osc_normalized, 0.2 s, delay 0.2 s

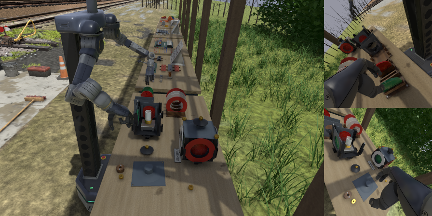R 294 -570 302, 0 0 -100, 87 50 0, 58, tips 15 10 124, 24 83 125, 6 83 125, -10 40 66, -21 39 59. L 339 358 139, 0 -4 -100, 0 100 -4, 27, tips 15 -26 125, 23 -68 125, 6 -68 125, -10 -41 66, -22 -39 59. Base. Camera 480 -1352 841, 0 87 -48, 100 3 5

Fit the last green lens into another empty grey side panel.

[0.000, 0.000, 0.000, 0.000, 0.000, 0.000, -0.19, 0.000, 0.000, 0.000, 0.000, 0.000, 0.000, 0.000, 0.000, 0.000, 0.000, 0.000, 0.000, 0.000, 0.000, 0.000, 0.003, 0.000, -0.001, 0.000, 0.000, 0.000, 0.43, 0.000, 0.000, 0.000, 0.000, 0.000, 0.000, 0.000, 0.000, 0.000, 0.000, 0.000, 0.000, 0.000, 0.000, 0.000, 0.000, 0.000, 0.000]
